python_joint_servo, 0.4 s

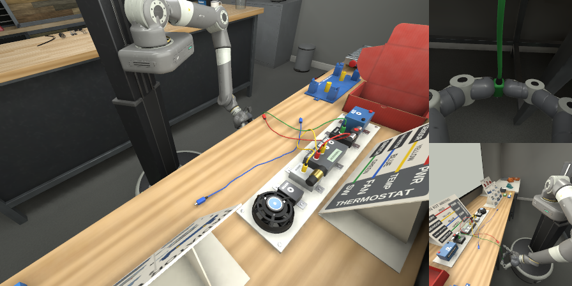R joints -69 98 -16 99 101 -50 123, 489 111 646, 74 -46 -49, -53 -85 0, 8, tips 0 -18 157, 30 115 165, 0 12 159, -30 117 163. Torso joints 858. Base. Camera 544 -732 1356, -25 70 -67, 95 29 -5
arm.servo_j([-1.200, 1.711, -0.285, 1.726, 1.767, -0.874, 2.139])
arm.gripper.move(0.008)
arm.move_thumb(0.000, -0.018, 0.157)
arm.move_index(0.030, 0.115, 0.165)
arm.move_middle(0.000, 0.012, 0.159)
arm.move_ring(-0.030, 0.117, 0.163)
torso.move(0.858)
base.move(0.000, 0.000, 0.000)

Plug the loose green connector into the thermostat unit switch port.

arm.servo_j([-1.202, 1.708, -0.284, 1.728, 1.769, -0.875, 2.138])
arm.gripper.move(0.000)
arm.move_thumb(0.000, -0.010, 0.153)
arm.move_index(0.030, 0.105, 0.171)
arm.move_middle(0.000, 0.000, 0.153)
arm.move_ring(-0.030, 0.105, 0.172)
